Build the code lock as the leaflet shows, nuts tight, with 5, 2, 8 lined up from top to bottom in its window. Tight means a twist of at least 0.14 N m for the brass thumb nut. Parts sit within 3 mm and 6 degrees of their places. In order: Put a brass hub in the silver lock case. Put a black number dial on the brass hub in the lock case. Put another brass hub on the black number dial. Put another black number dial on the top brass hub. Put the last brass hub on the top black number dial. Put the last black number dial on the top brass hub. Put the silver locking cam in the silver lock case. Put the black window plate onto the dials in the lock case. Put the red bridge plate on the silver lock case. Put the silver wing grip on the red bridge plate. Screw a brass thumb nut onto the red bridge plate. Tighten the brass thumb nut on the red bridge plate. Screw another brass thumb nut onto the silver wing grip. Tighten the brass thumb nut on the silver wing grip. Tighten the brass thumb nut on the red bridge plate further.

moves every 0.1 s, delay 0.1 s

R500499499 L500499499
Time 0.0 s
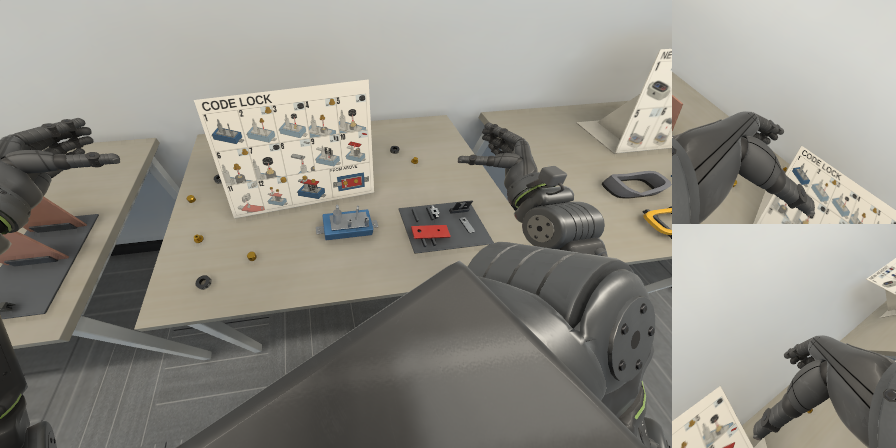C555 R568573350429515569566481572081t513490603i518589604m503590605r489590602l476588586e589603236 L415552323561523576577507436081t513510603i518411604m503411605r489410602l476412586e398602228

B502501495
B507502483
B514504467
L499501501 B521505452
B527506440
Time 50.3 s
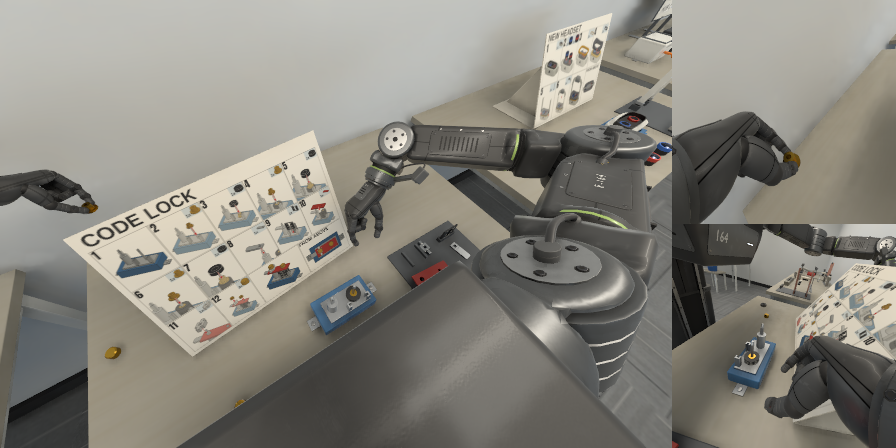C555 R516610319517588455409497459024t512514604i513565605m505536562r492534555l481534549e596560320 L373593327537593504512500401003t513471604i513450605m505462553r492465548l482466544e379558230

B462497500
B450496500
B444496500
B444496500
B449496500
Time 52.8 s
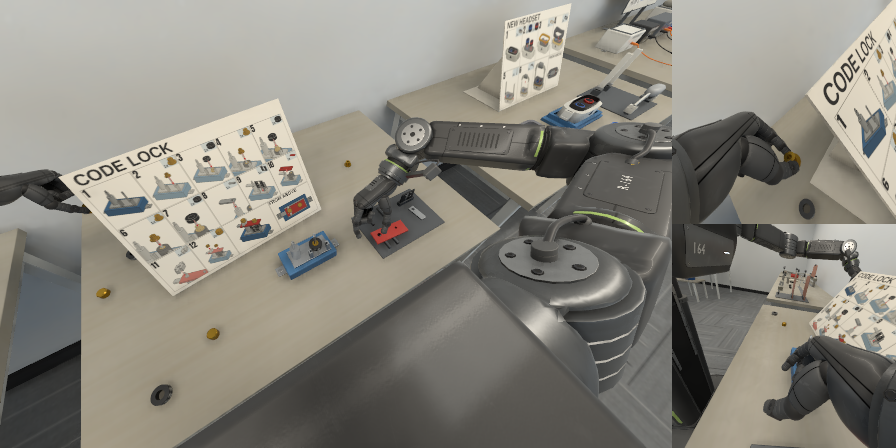C555 R520605322503584446401493484029t512511604i513568605m505536562r492534555l481534549e603553312 L373592327537593504512500401003t514472604i513450605m505462553r491464547l482465543e378558231

R519483512491532501500
R519483512491532501500
R519483511490532502500
R519483511490532502500
R519483511490532502500
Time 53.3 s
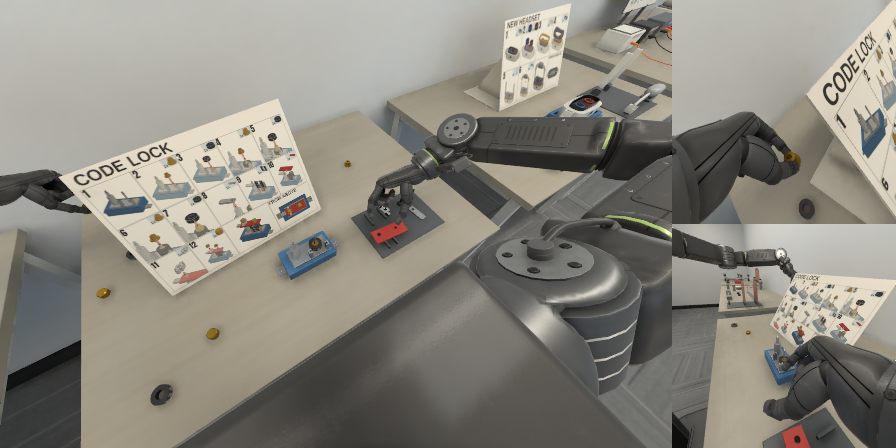C555 R526598327474576440405492530029t512511604i513568605m505536562r492534555l481534549e611541299 L373592328537593504512500401003t514472604i513450605m505462553r491464547l482465543e378558231

R519482511491532501500e511481465
R519483510491532501500e512488461 Lt499489497
R517483509491530502500e511495462
R516485508492528502500e510499463
R512488506493522502500e507502472
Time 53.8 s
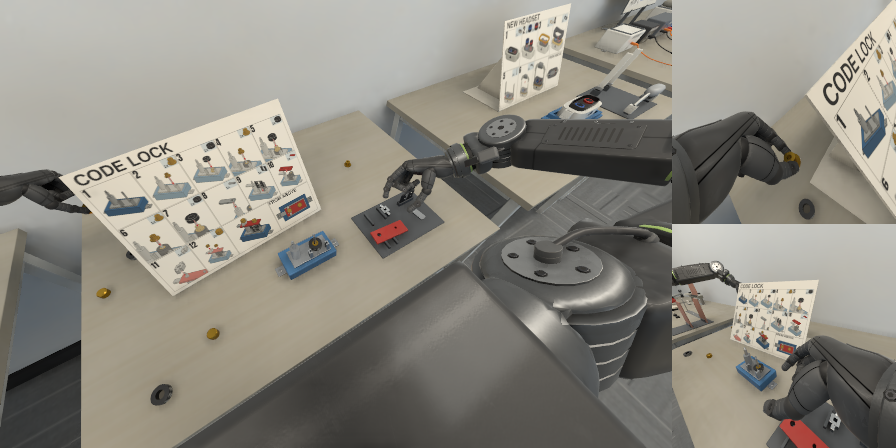C555 R533591332448568448427497569029t512511604i513568605m505536562r492534555l481534549e616536284 L373593328537593504512500401003t514472605i513450605m505462553r491464547l482465543e378558231

R509492504495516501500e505502479
R505495502
hold
hold
hold
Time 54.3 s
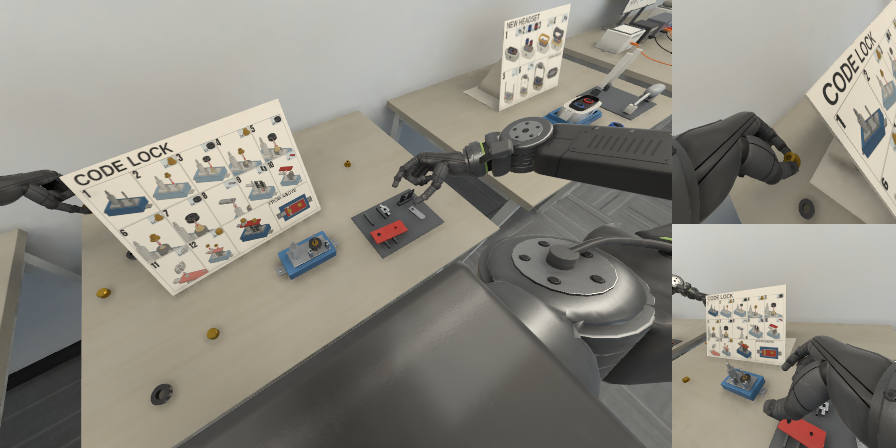C555 R535589334438564455441500581029t512511604i513568605m505536562r492534555l481534549e617537278 L373593328537593504512500401003t513472605i513450605m505462553r491464547l482465543e378558231

hold
hold
hold
R499500498
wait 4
L505501490
L511503479
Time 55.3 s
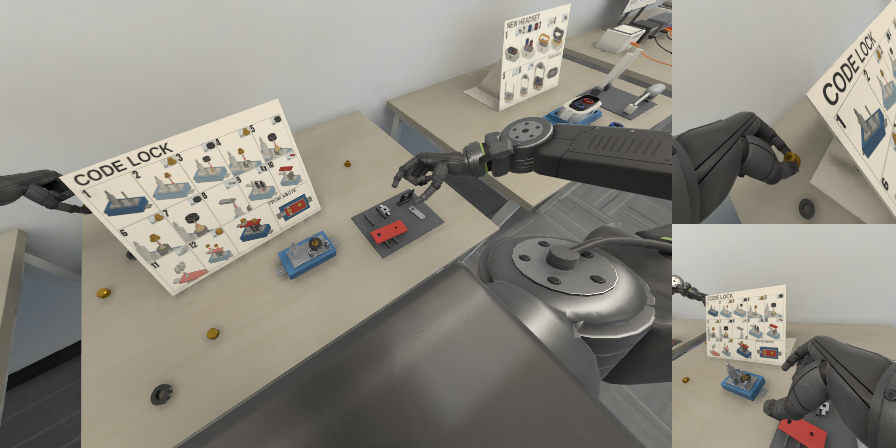C555 R535589334438564455441500581029t512511604i513568605m505536562r492534555l481534549e617537278 L373593328537593504512500401003t513472605i513450605m505462553r491464547l482465543e378558230

L519505462
L526507448501500500500
L532510437
L538511433
L546513437
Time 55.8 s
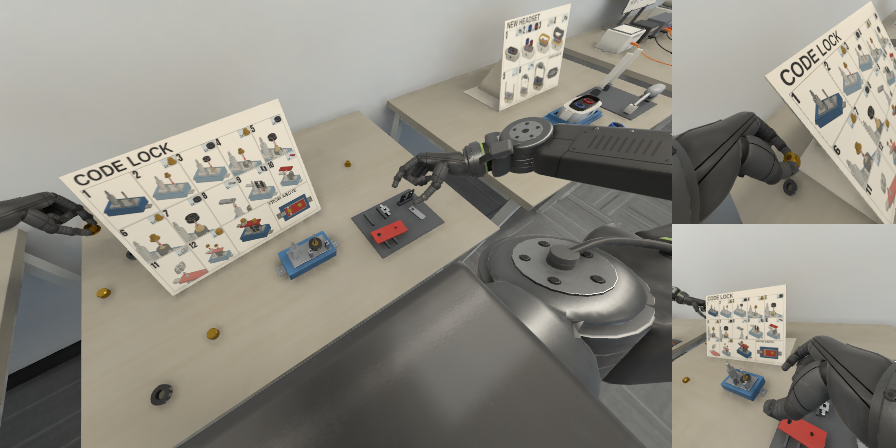C555 R535589334438564454441500581029t512511604i513568605m505536562r492534555l481534549e617537279 L382596311536593506512501401003t513472605i513450605m505462553r491464547l482465543e376559208

L554514445500501500500
L563516458
L570516470
L576516484501500499500e501503499
L579516496e497510517
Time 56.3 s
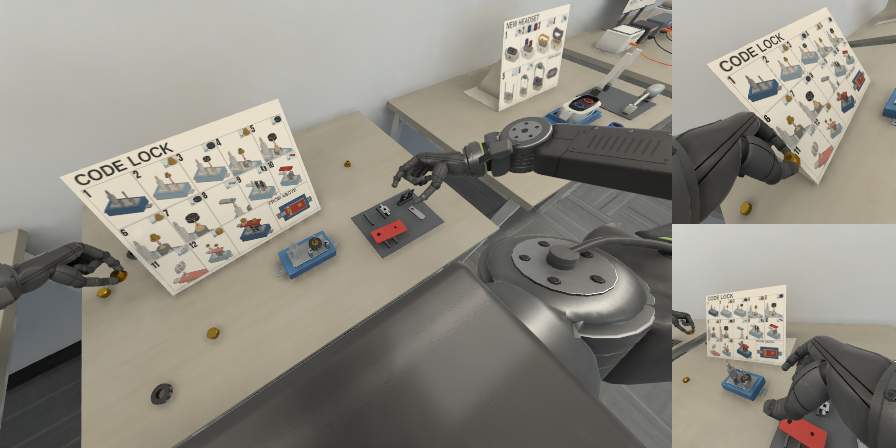C555 R535589334438564454441500581029t512511604i513568605m505536562r492534555l481534549e617537279 L405602293535593506512502401003t513472605i513450605m505462553r491464547l482465543e378558193

L580513506
L580510514501501500500
L578507521
L576504527
L574500533
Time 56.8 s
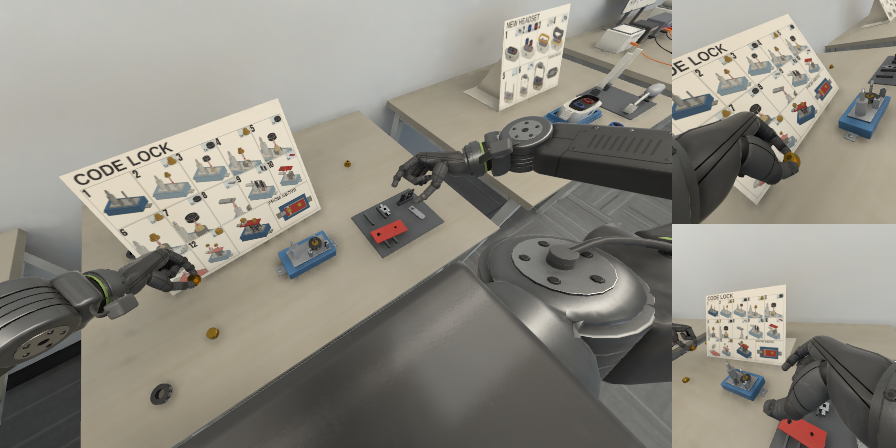C555 R535589334439564455441500581029t512511604i513568605m505536562r492534555l481534549e617537279 L437607297535594506512503401003t513472605i513450605m505462553r491464547l482465543e377567215

L573498536e526529588
L572496539502499500500t501488496e534522588
L571496539e542517584
L570496539e545504580
L567496537e546489574
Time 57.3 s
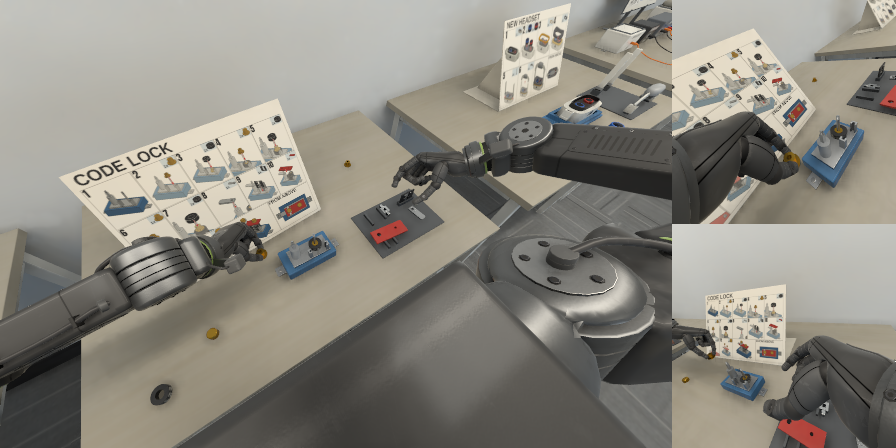C555 R535589334439564455441500581029t512511604i513568605m505536562r492534555l481534549e617537278 L466606312535593508512503401003t513472604i513450605m505462553r491464547l482465543e390577249

L557498532e541480561
L544502525e534487543
L526507515e523496524
L512511507
L503509502
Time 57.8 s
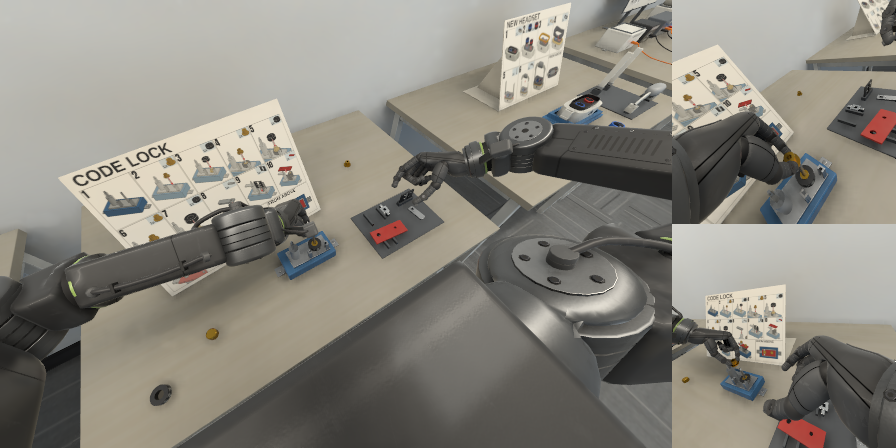C555 R535589334438564454441500581029t512511604i513568605m505536562r492534555l481534549e616537278 L485607323535593508512504401003t513471604i513450605m505462553r491464547l482465543e403573266

L500506500
hold
hold
hold
hold
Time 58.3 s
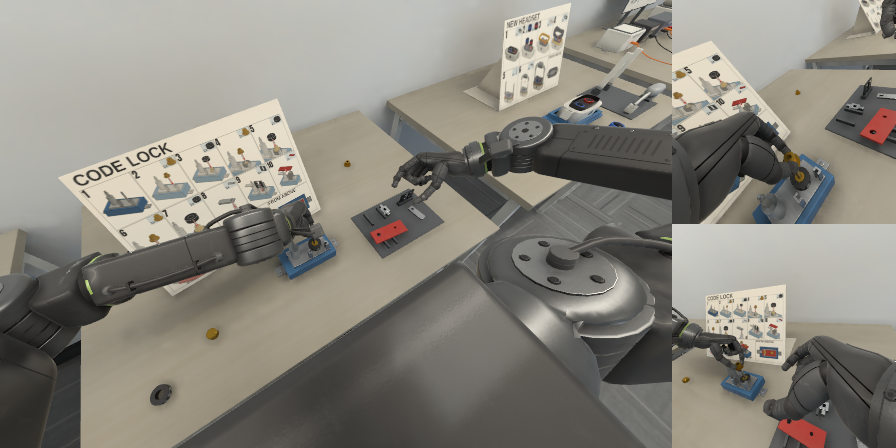C555 R535589334438564454441500581029t512511604i513568605m505536562r492534555l481534549e617537278 L486610324535593508513504401003t513471604i513450605m505462553r491464547l482465543e404574266

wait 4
L499500499
hold
hold
L499501498500500498500
L498502498500500497500
L498503498
L499503499
L500504499
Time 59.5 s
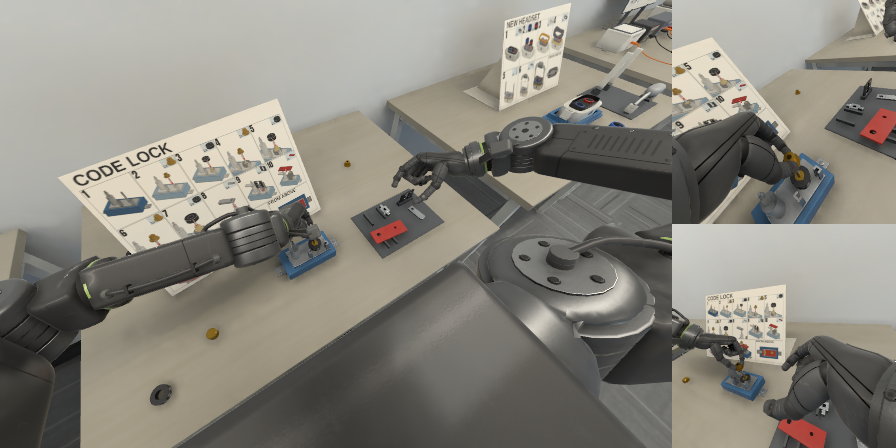C555 R535589334438564455441500581029t512511604i513568605m505536562r492534555l481534549e617537278 L485611324537592508513504401003t513471604i513450605m505462553r491464547l482465543e403575265

L500504499
hold
hold
hold
L500500498
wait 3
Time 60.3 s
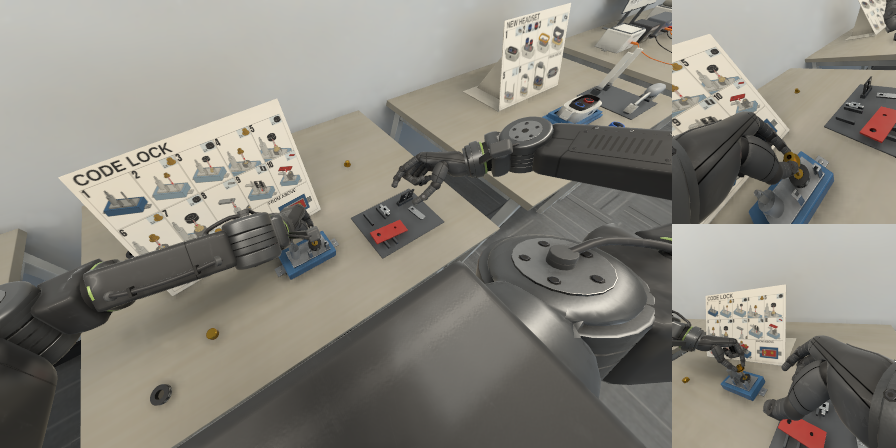C555 R535589334438564455441500581029t512511604i513568605m505536562r492534555l481534549e617537278 L486612324537592508513504401003t513471604i513450605m505462553r491464547l482465543e403576265

L499506499500501499500
L499514499
L499520499
L500522499
L500519499
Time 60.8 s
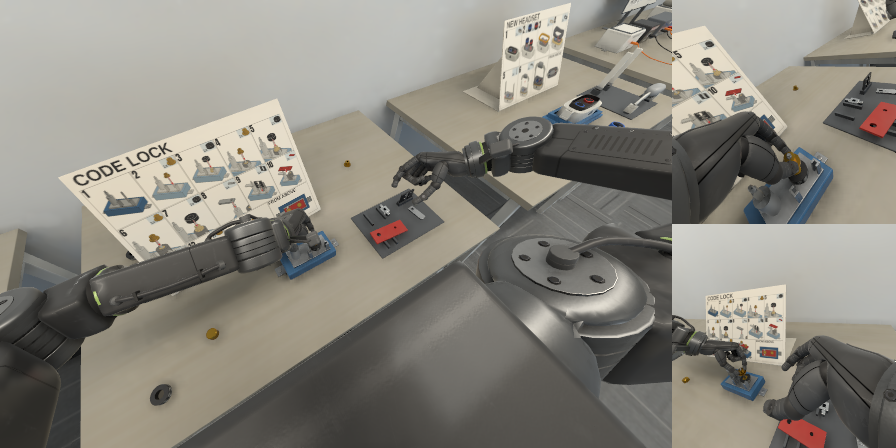C555 R535589334438564455441500581029t512511604i513568605m505536562r492534555l481534549e617537278 L486617324538592508512503401003t513471604i513450605m505462553r491464547l482465543e403579263

L500514499
L500508499
hold
L500501498
hold
hold
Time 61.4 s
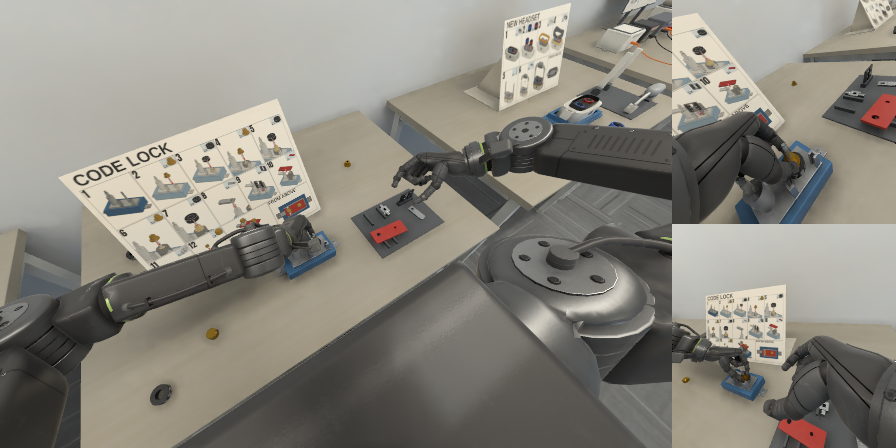C555 R535589334438564455441500581029t512511604i513568605m505536562r492534555l481534549e617537278 L486621324538592508512504401003t514471604i513450605m505462553r491464547l482465543e404581263

Lt501492497i501509497
Lt500497499i500503499
Lt500501500i500499500
Li500499500
Lt499502500i500498500
Lt500503500i500498500
Lt500506500i500494500m500500501r500501501l500500501
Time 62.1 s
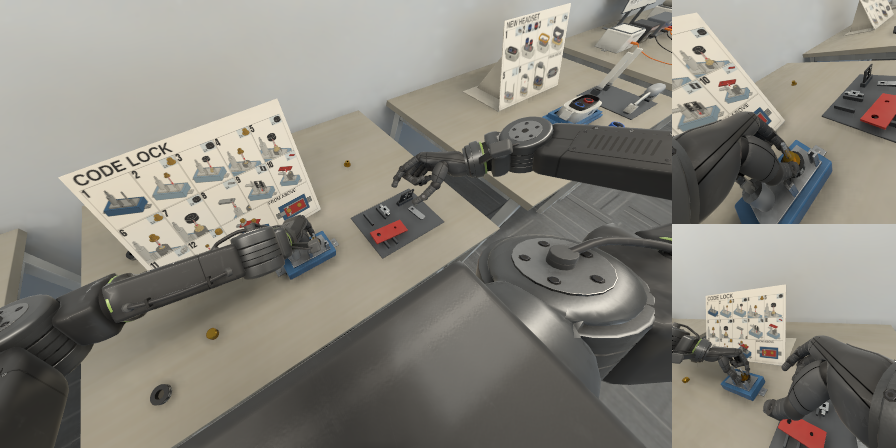C555 R535589334438564455441500581029t512511604i513568605m505536562r492534555l481534549e617537278 L486621324538592508512503401006t514473604i513447605m505462553r491464547l482465543e404581262

Lt499507500m500500503r500500503
Lt499504500m500500505r500501504l501502504
Lm500500505r501503504l500501503
Li499500500m500500505r501502504l501501505
Lr500501504
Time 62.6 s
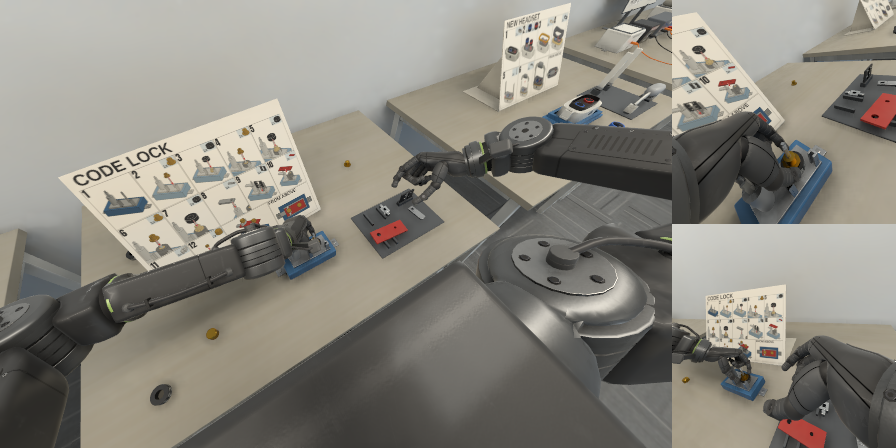C555 R535589334438564454441500581029t512511604i513568605m505536562r492534555l481534549e617537278 L486621324538592508512503401015t513479604i513442606m505462558r492466552l482466546e404582262

Ll501501503
Lm500500502l500500501
Lr500500501l500500501
hold
Lm500501501
L500495499e499495502
L500486499e498490504
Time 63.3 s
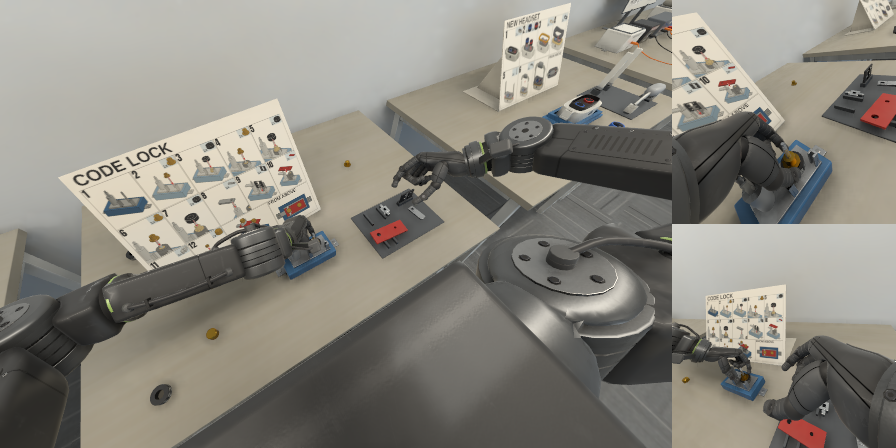C555 R535589334438564455441500581029t512511604i513568605m505536562r492534555l481534549e617537278 L486621324538592508512503401014t513479604i512442606m506463562r492466555l482467550e403581262

L500474499e496484506
L500463499e496479508
L500460499e496478508
L500465499e498479508
L500475499
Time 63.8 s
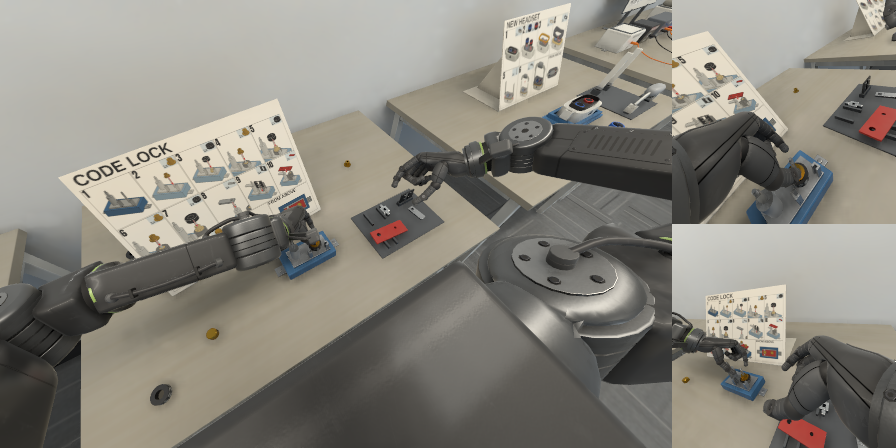C555 R535589334438564454441500581029t512511604i513568605m505536562r492534555l481534549e617537278 L486610324538592508512504401014t513479604i512442606m506464562r492466555l482467550e402574265

hold
hold
hold
L499499499
hold
L499499499
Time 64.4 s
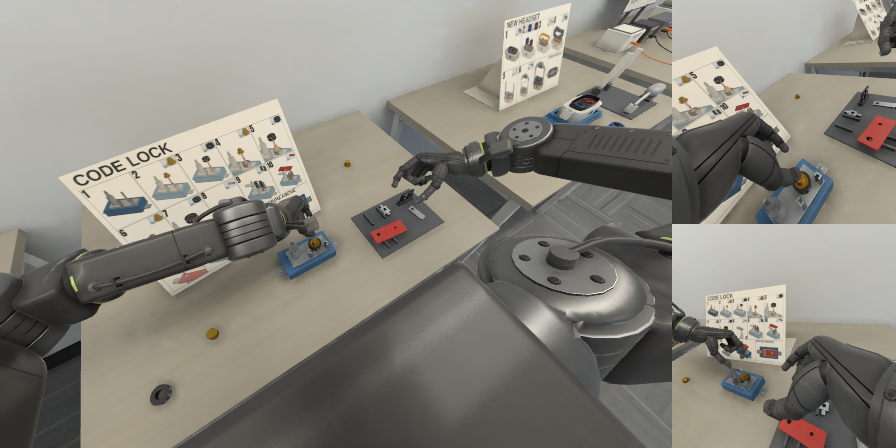C555 R535589334438564454441500581029t512511604i513568605m505536562r492534555l481534549e617537278 L486605324538592508512503401014t513479604i512442606m506464562r492466555l482467550e402572266

R500495499e500496500 L500496498e500498500
R500489499e500490501 L500489498e500492500
R500481498e500482500 L500481498e500483500
R499474498e500476500 L499474499e500476500
R499467498e500472499 L499467499e500471501
R499467499e500472499 L499467499e500471501
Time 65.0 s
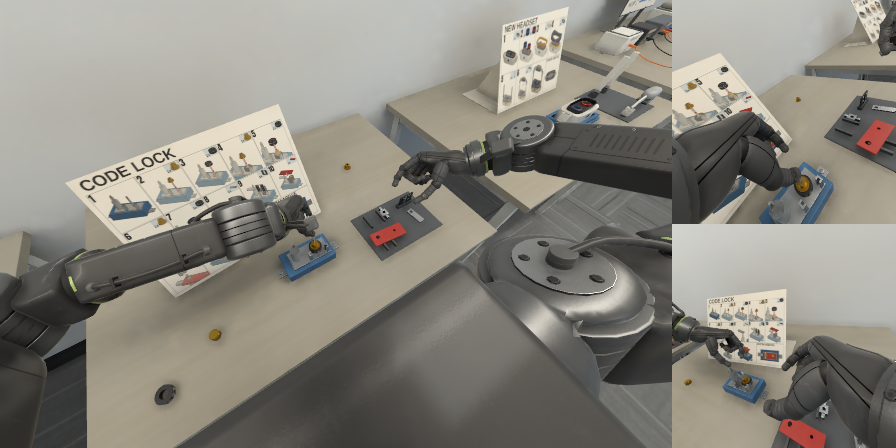C555 R535588334438564455441500581029t512511604i513568605m505536562r492534555l481534549e616535278 L486604324538592508512503401014t513479604i512442606m506464562r492466555l482467550e402570266

R500471499e500474500 L500470499e500472501
R500473498e500474500 L500473499e500474500
R500473498e500474501 L500474499e500473500
R500471498e500472500 L500472498e500472500
R499471499e500472501 L500472498e500472500
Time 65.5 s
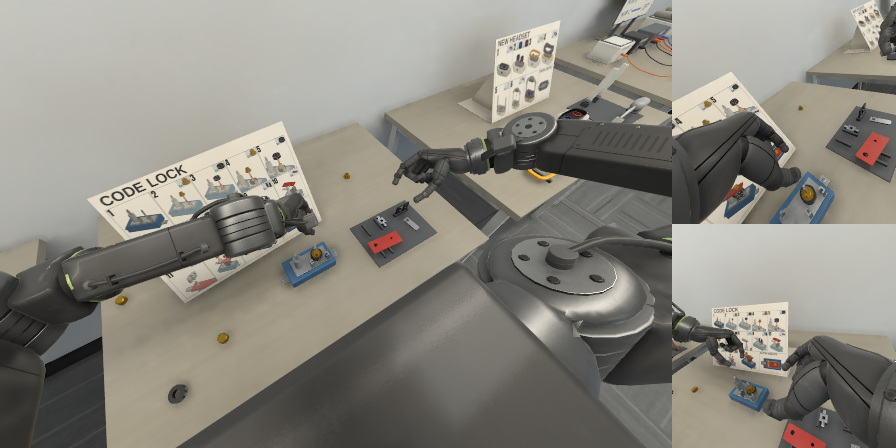C555 R535587334438564455441500581029t512511604i513568605m505536562r492534555l481534549e617535278 L486603324538592508512503401014t513479604i512442606m506464562r492466555l482467550e402570266

R499471499e500472501 L499471498e500472500
R499472499e500473501 L499472499e500473500
R500474498e500474501 L499473499e500474500
R500474498e500474500 L500473499e500474500
R500476498e500475501 L500476498e500475500
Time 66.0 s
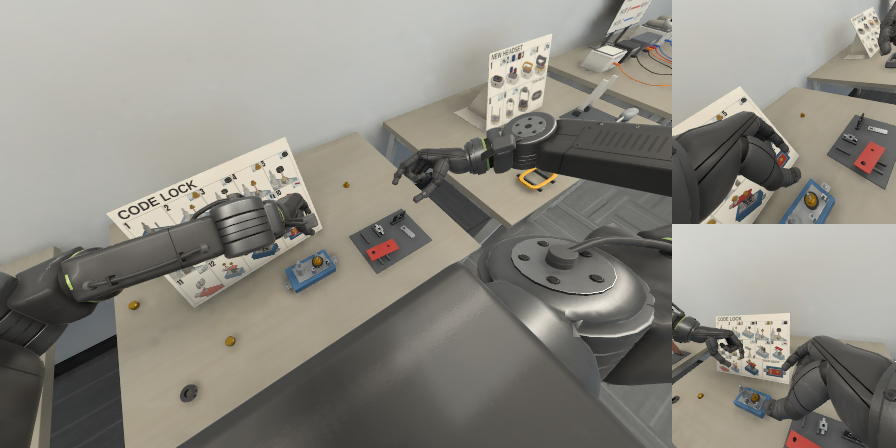C555 R535587334438564455441500581029t512511604i513568605m505536562r492534555l481534549e617535278 L486603324538592508512503401014t513479604i512442606m506464562r492466555l482467550e402570266

R500480499e500477503 L500481498e501478499
Le500486499
hold
hold
L500498499
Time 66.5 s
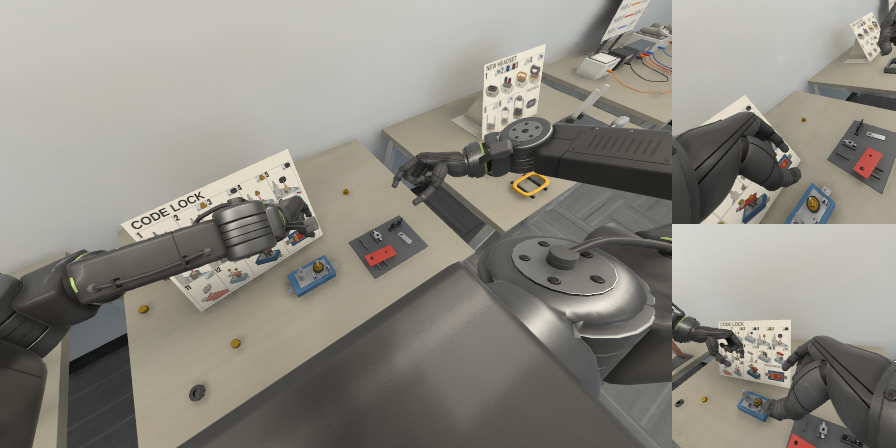C555 R535589334438564454441500581029t512511604i513568605m505536562r492534555l481534549e616537278 L486605324538592508512503401014t513479604i512442606m506464562r492466555l482467550e402572266

R499498498
hold
hold
L494505492500497499500t499505500i500495500
L488512485500494499500t499510500i500490500
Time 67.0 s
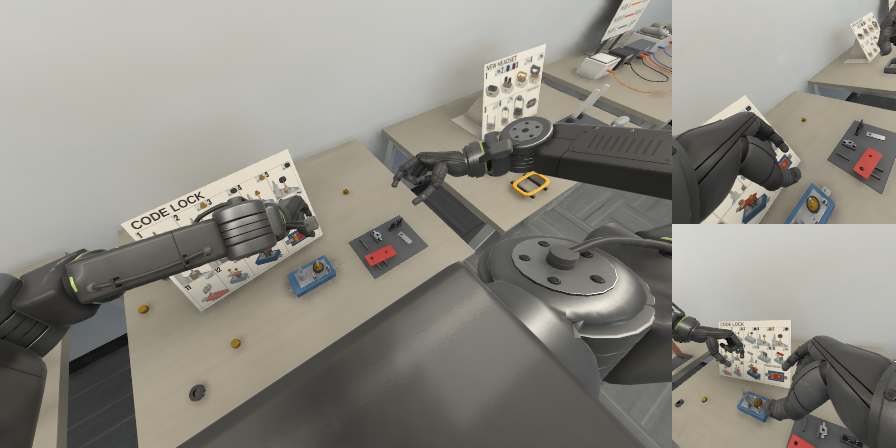C555 R535589334438564455441500581029t512511604i513568605m505536562r492534555l481534549e616537278 L485605324538592508512503401015t513480604i512441606m506464562r492466555l482467550e402572266

L478523474500490500500t500509500
L471531464500487500500
L464538457500484500500e479526459
L461542452499482500500e478526452
L459543450499481500500e479525447
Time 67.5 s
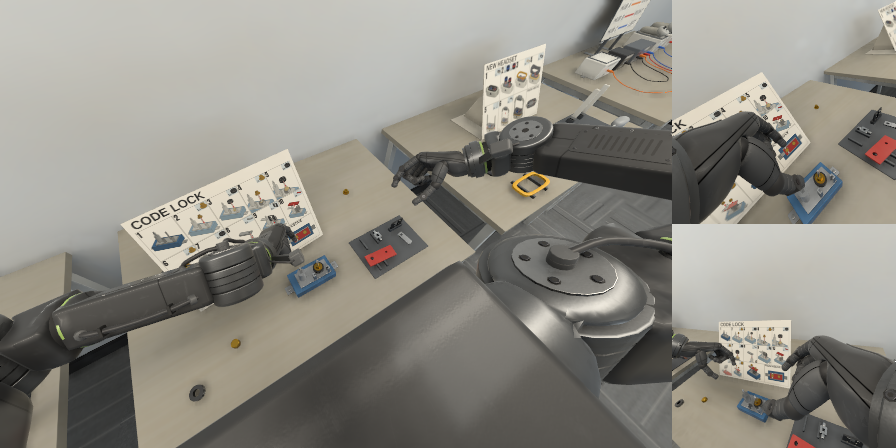C555 R535589334438564455441500581029t512511604i513568605m505536562r492534555l481534549e617537278 L474618311537592515530503405028t513489604i512432606m506464562r492466555l482467550e394581252

L458544449499481500500e481524442
L457543448499480500500e483520439
L456542447499480500500e486516436
L456540446499479500500e487510435
L455538445499479501500e489504435
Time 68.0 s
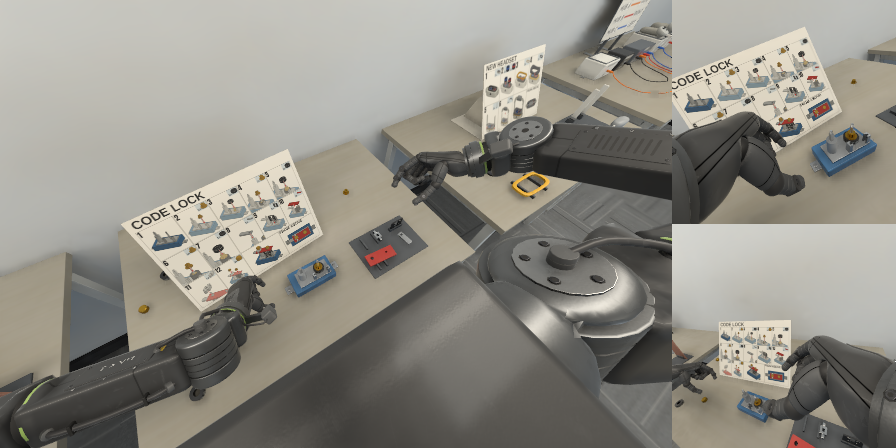C555 R535589334438564454441500581029t512511604i513568605m505536562r492534555l481534549e617537279 L456635291532592523555502417029t513489604i512432606m506464562r492466555l482467550e387589227

L455536445499479500500e491498436
L454534444499479500500e493492438
L453532444499478500500e494487441
L453530443499478500500e496483445
L452528442499478500500e498480450
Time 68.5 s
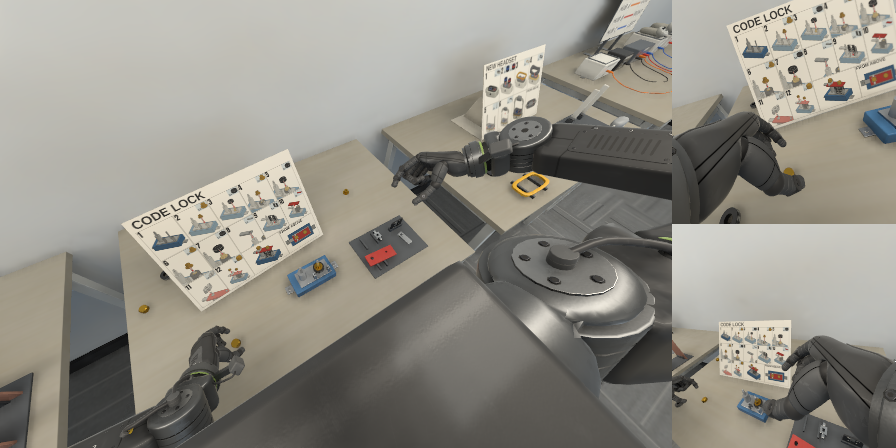C555 R535589334438564454441500581029t512511604i513568605m505536562r492534555l481534549e617537279 L437649269524592531578501437029t513489604i512432606m506464562r492466555l482467550e385586202

L452526443499478500500
L455523446499479500500
L460521451499481500500
L468516461499485501500
L477511472499489501500
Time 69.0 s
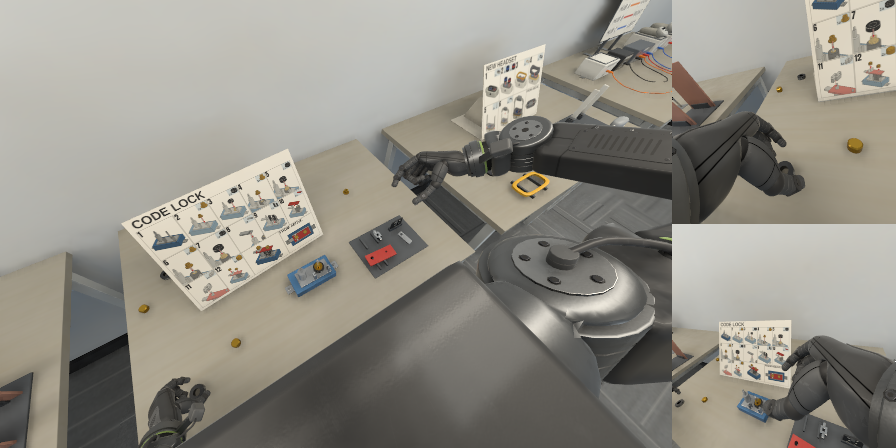C555 R535588334438564455441500581029t512511604i513568605m505536562r492534555l481534549e617537279 L420658249515592535592500461029t513489604i512432606m506464562r492466555l482467550e385577187

L486506484
hold
L498501497500499500500
hold
L500500499
hold
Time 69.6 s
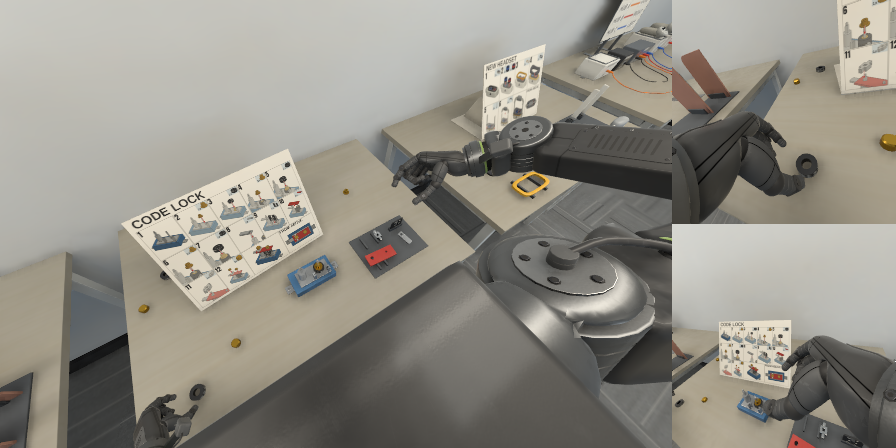C555 R535588334438564455441500581029t512511604i513568605m505536562r492534555l481534549e617537279 L416660245513593536594500466029t513489604i512432606m506464562r492466555l482467550e385576185

hold
L500500500
hold
L500500501
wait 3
L502506505
L504513510
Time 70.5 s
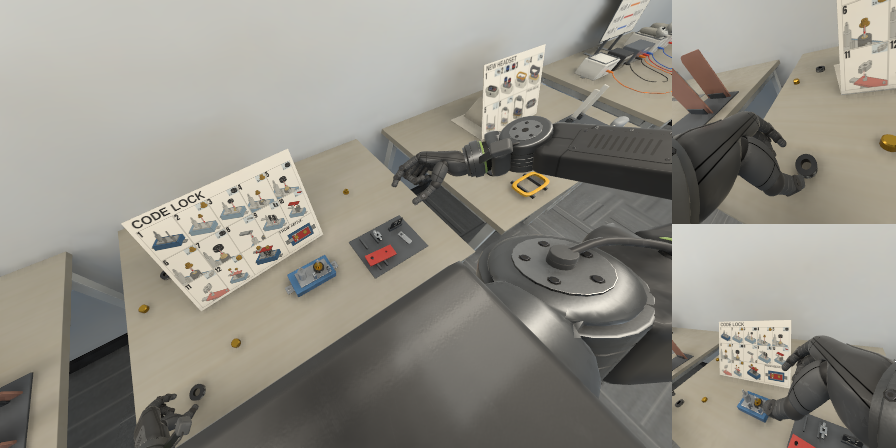C555 R535588334438564455441500581029t512511604i513568605m505536562r492534555l481534549e617537279 L416660245513593536594500466029t513489604i512432606m506464562r492466555l482467550e385577185

L505518513e506521508
L505519512499500500500e508521505
L504517508e509518501
L502515503e507513500
hold
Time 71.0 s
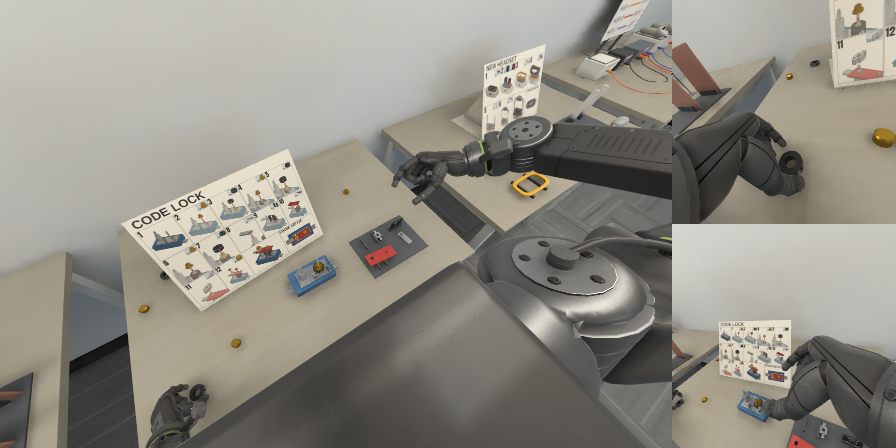C555 R535589334438564455441500581029t512511604i513568605m505536562r492534555l481534549e617537279 L418668249513593535594500466029t513489604i512432606m506464562r492466555l482467550e387584187

L500505499
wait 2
Lt500497500i501503500
Lt500494500i500505500
hold
Li500505500
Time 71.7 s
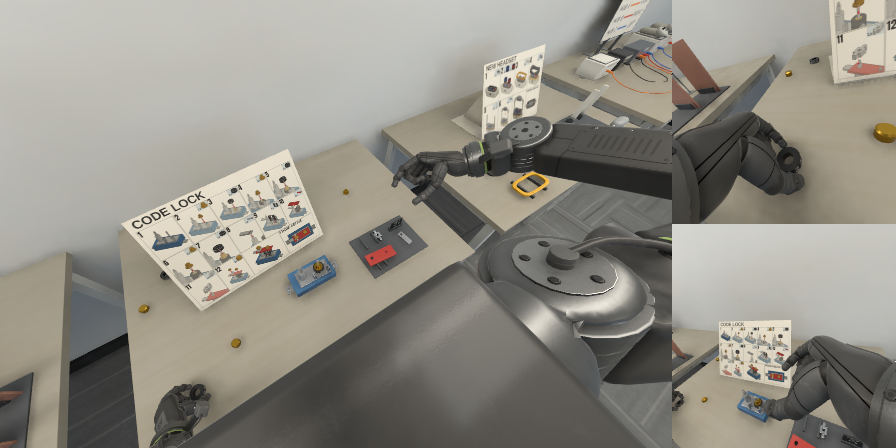C555 R535589334438564455441500581029t512511604i513568605m505536562r492534555l481534549e617537279 L418669249513593535594500466023t513485605i513436606m506464562r492466555l482467550e388585187

Lt499496500i500506500
Lt499496500i500506500
Lt499496500i500506500
Lt500495500i500506500
Li500507500
Lt500496499i501506498
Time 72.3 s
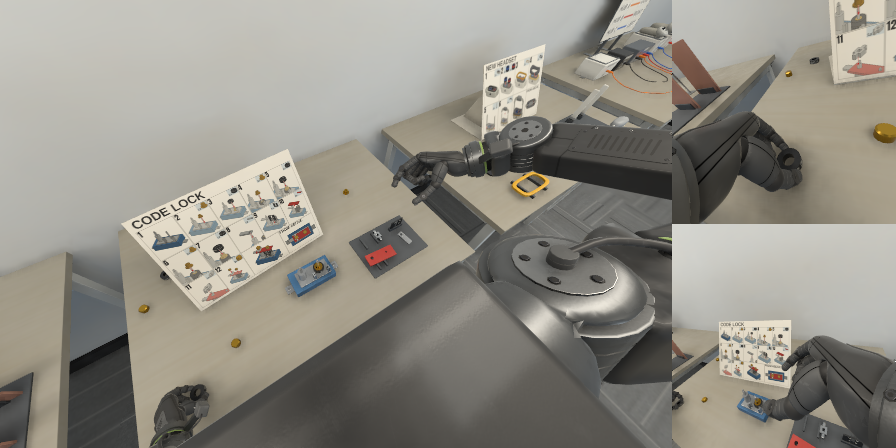C555 R535589334438564455441500581029t512511604i513568605m505536562r492534555l481534549e617537279 L418669249513593535594500466016t513481605i513442606m506464562r492466555l482467550e388585187

Lt500492498i501510497m500500498r500500498l500500498
Lt501487497i502513496m500500497
Lt500488497i501511497r500500497l501500498
Lt500487497m500500497l501500498
Lt500492498i501508498m500500497r500500498
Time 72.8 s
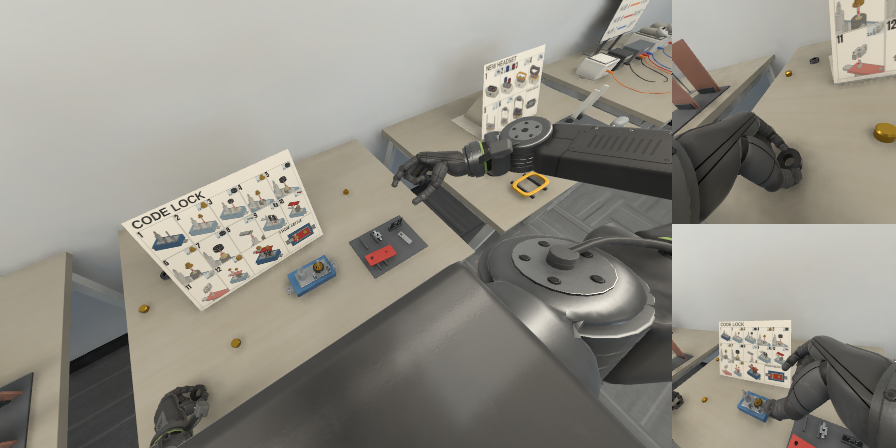C555 R535589334438564455441500581029t512511604i513568605m505536562r492534555l481534549e617537279 L418669249513593535594500466015t513481604i512444605m506464559r492466553l482467548e388585187

Lt500495499i501505499r500500498l500500498
Lm500500498r500500498l500500498
Lm500499498r500499498
Lm500499499l500499499
L500496500
L500490500
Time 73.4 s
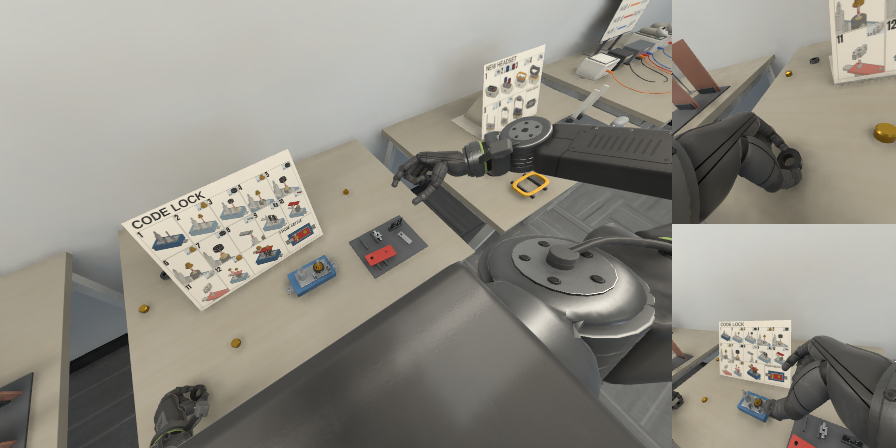C555 R535589334438564455441500581029t512511604i513568605m505536562r492534555l481534549e617537279 L418669249513593535594500466016t513481604i513443605m506463556r492466550l482466545e388585187

L500482500
L500478500
L500479499
hold
hold
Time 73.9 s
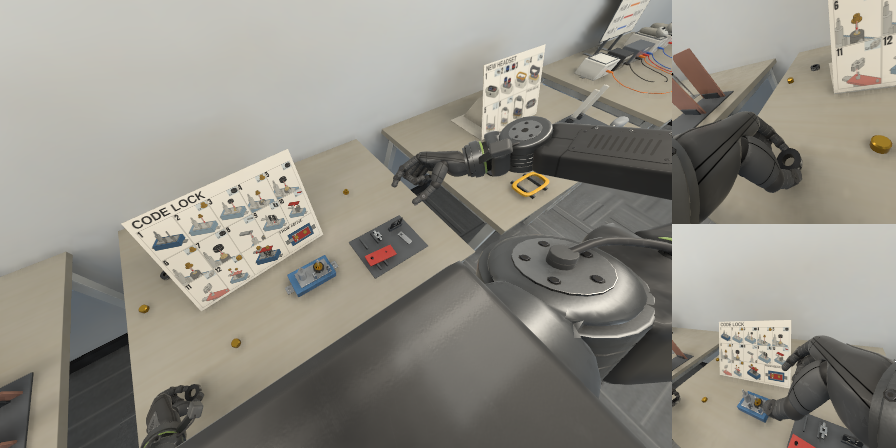C555 R535589334438564455441500581029t512511604i513568605m505536562r492534555l481534549e617537279 L418662249513593535594500466016t513481604i513443605m506463556r492466550l482466545e387581185

L499498500
hold
hold
hold
L507496506500502500500
L514491514500506500500
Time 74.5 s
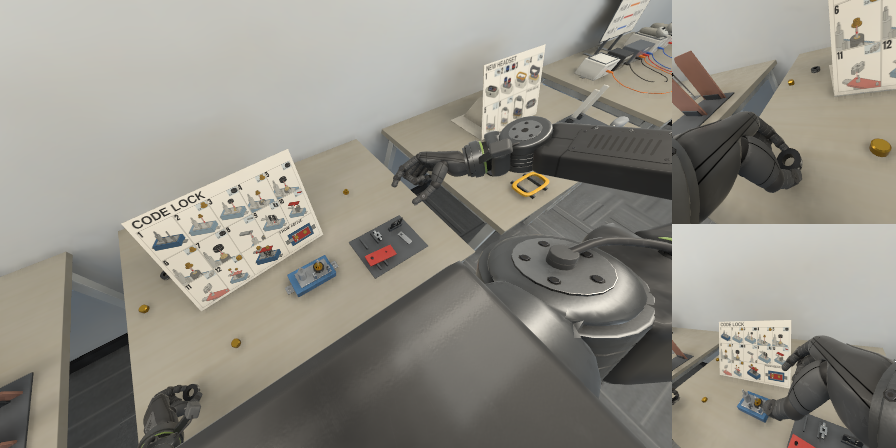C555 R535589334438564455441500581029t512511604i513568605m505536562r492534555l481534549e617537279 L418661250513593535594500466016t513481604i513443605m506463556r492466550l482466545e386581185

L525485526500510500500
L533479536500514500500
L540474546501517500500e501521531
L545472551501520500500t500494499r500499500e502523540
L547472553501521500500t500492498i501507498e504524547
